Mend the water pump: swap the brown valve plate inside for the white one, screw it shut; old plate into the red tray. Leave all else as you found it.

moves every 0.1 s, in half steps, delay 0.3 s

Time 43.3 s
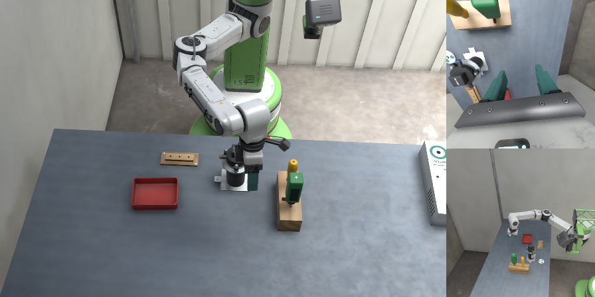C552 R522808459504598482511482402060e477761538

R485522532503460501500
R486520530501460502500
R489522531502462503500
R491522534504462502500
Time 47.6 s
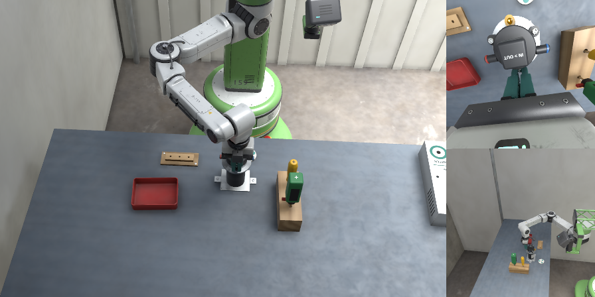C552 R514838492500600500600500496008e457778552

R478454495500516500500
R452462493500526500500
R430476491500534500500
R413492495500538500500
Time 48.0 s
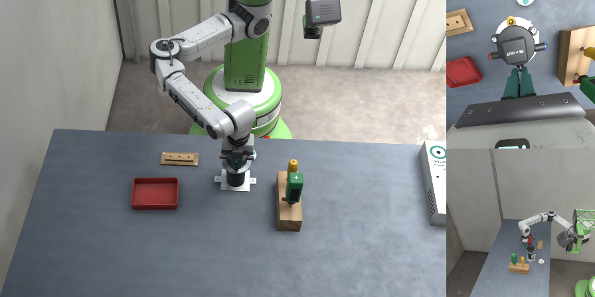C552 R513832492500600500600500494008e457775553

R410504502500538500500
R411514513501538502500
R415520520501538502500
R418524528500538500500
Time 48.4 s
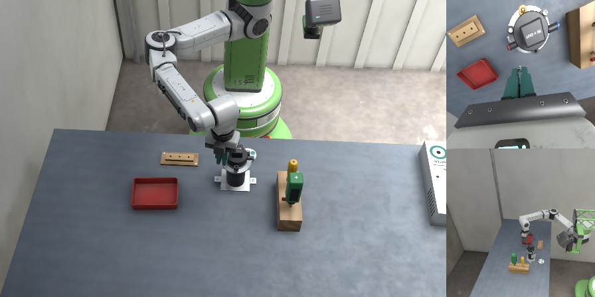C552 R500827490500600500596499471008e452772558

R422530534500538500500
R428534543500538500500e467522560
R434536548500538500500e467526567
R439538557500538500500
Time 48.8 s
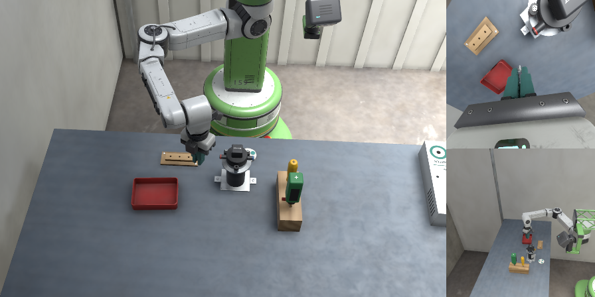C552 R481831494500600500584500446008e446774568

R446540560500540500500
R452544562500538500500
R459548565500538500500
R466550565500538500500
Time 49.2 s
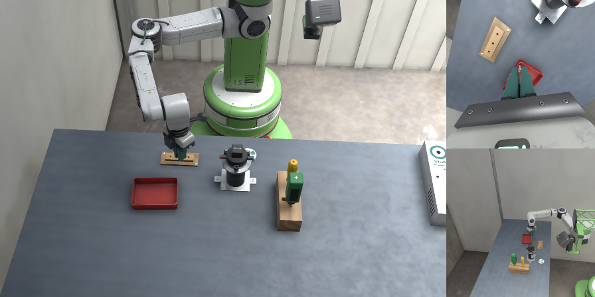C552 R467839504500600500566500425008e439779582

R472552564500538500500
R479552552500534500500
R488548537500526500500
R496542519502516499500
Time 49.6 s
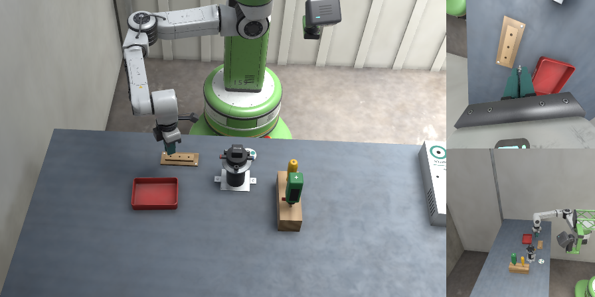C552 R458849518500600500542499409008e435784597

R498530511503510501500
R499516503
R500504500
hold
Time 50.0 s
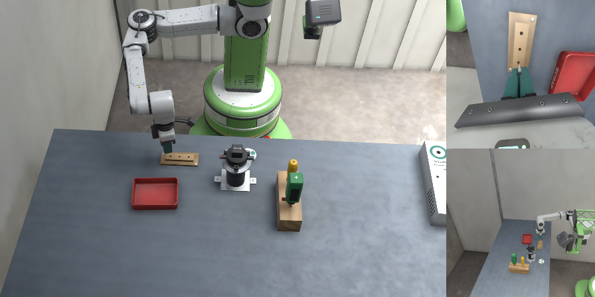C552 R455859526500600500524500403008e434789605

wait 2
R500502500
R500506500
R500510500
R499510498
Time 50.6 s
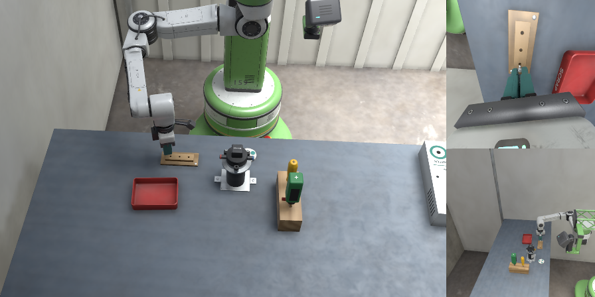C552 R455861526500600500522500402008e434790605

R497510499
R498510501
R501510502
R500510500
